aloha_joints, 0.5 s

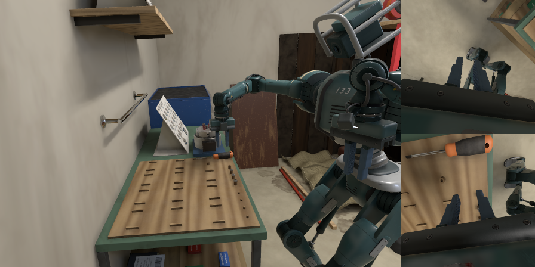R joints 96 60 -101 106 -88 84 -43, 445 -288 116, 0 0 -100, -100 2 0, 32. L joints 97 86 -68 126 108 -113 61, 298 361 266, -1 0 -100, 30 -95 -1, 21. Torso joints 327. Base. Camera 703 823 536, -13 -94 -30, -99 16 -5
[1.693, 1.506, -1.192, 2.204, 1.893, -1.970, 1.071, 0.19, 1.675, 1.041, -1.758, 1.842, -1.544, 1.466, -0.759, 0.29, 0.327, 0.000, 0.000, 0.000]

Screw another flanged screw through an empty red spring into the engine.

[1.694, 1.505, -1.191, 2.203, 1.895, -1.973, 1.071, 0.19, 1.627, 0.908, -1.771, 1.891, -1.582, 1.414, -1.645, 0.29, 0.326, 0.000, 0.000, 0.000]
